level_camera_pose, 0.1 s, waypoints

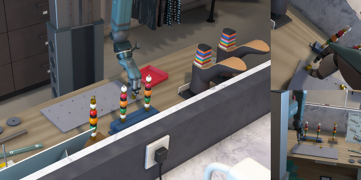R 31 1008 1565, 0 100 0, 45 0 -89, 14, tips 15 27 124, 15 67 125, 7 44 74. Base. Camera 1048, 2 54 84, 100 -4 0
R508752641500600500545500411014t500500500i500500500m500500500 B500500500

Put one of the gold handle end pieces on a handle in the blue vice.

R509758642500600500546500411007t500504500i500496500m500500499
